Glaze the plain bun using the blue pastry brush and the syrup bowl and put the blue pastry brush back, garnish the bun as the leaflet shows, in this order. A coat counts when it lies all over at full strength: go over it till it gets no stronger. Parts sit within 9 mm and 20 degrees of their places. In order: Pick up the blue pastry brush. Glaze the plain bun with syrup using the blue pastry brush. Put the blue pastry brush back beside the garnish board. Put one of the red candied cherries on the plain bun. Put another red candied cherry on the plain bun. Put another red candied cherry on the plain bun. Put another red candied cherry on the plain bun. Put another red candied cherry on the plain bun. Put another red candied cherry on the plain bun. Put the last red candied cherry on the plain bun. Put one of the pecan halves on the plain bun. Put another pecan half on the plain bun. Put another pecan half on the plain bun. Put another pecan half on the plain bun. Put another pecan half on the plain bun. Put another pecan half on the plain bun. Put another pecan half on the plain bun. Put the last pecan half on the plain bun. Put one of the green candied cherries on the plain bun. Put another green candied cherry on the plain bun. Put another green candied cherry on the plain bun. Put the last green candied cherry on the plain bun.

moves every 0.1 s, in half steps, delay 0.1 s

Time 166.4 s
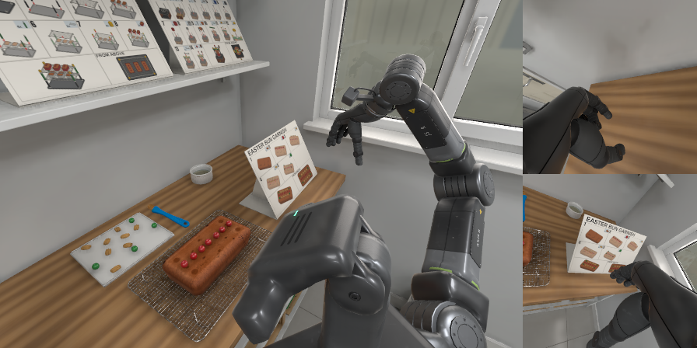C531 R552575399500600500462500593096t515488623i521606624m504606625r487607622l472604602e615583371 L343622324501600500600499505028t515483624i515423626m506456574r490460566l479461560e392603256

hold
B502498496
B509490486
B519480471
B528470457
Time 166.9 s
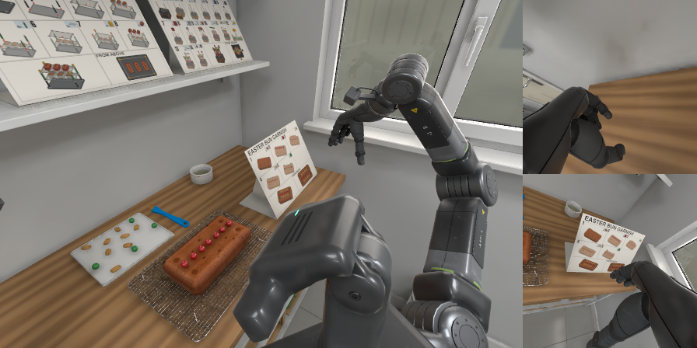C531 R555574399501600500464500593096t515488623i521606624m504606625r487607622l472604602e618583372 L344623328501600500600499503028t515483624i515423626m506456574r490460566l479461560e393603260

B535462447
B539457441
B539457440
B537458442
B532464449
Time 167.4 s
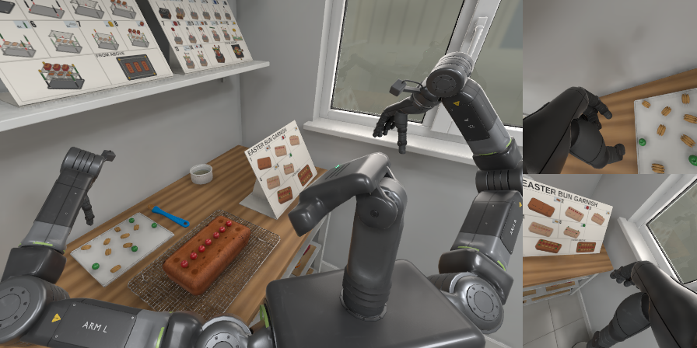C531 R594575418500600500483500599096t515488623i521606624m504606625r487607622l472604602e649584376 L373622390500600499598500483028t515483624i515423626m506456574r490460566l479461560e406603312

B526471458
B518480472
B509491487
L494500494
hold
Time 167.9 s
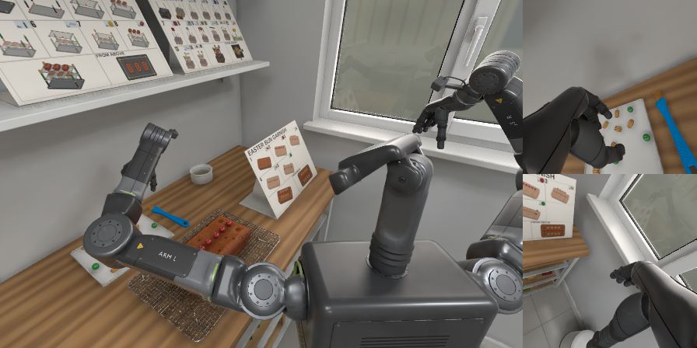C531 R622575425500600500497500600096t515488623i521606624m504606625r487607622l472604602e670583376 L399622426499600499595500470028t515483624i515423626m506456574r490460566l479461560e420603344

hold
hold
hold
hold
hold
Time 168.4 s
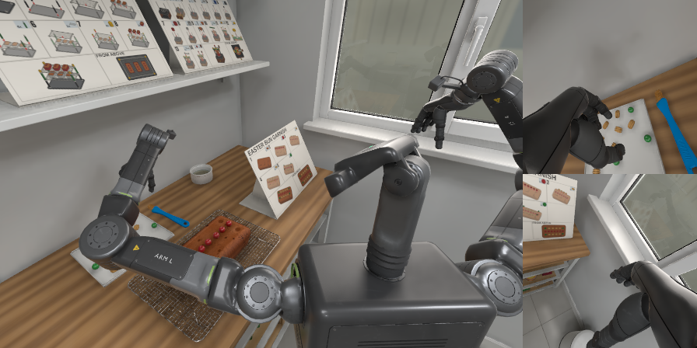C531 R620575424500600500496500600096t515488623i521606624m504606625r487607622l472604602e669583376 L398622426500600500595500470028t515483624i515423626m506456574r490460566l479461560e420603345

hold
hold
hold
R503504500 L503502500e499514507
R503518503e500518506 L503516503e497546517
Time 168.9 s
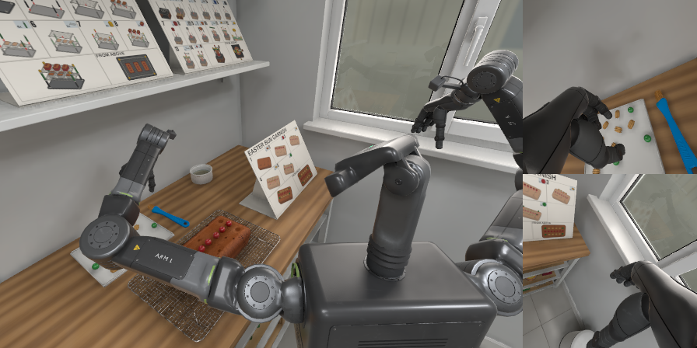C531 R620575424500600500496500600096t515488623i521606624m504606625r487607622l472604602e669583376 L398622426500600500595500470028t515483624i515423626m506456574r490460566l479461560e420603345

R503536506e501534510 L503536503497500500500e499580527
R501546504497500500500e504542507 L501544501e499594530
R501540499e503538506 L501538499500500500500e499594530
R503524492501500501500e503528503 L501522496e501578527
R503502489e503510497 L501502493503500500500e504552524
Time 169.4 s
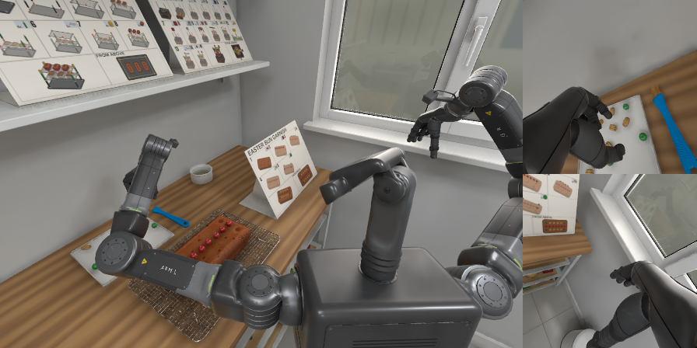C531 R620584425500600498496502600096t515488623i521606624m504606625r487607622l472604602e670592378 L398631426500600499595499470028t515483624i515423626m506456574r490460566l479461560e420622351

R503494489503500500500 Le503520511
R503496494 L503494494
hold
hold
hold
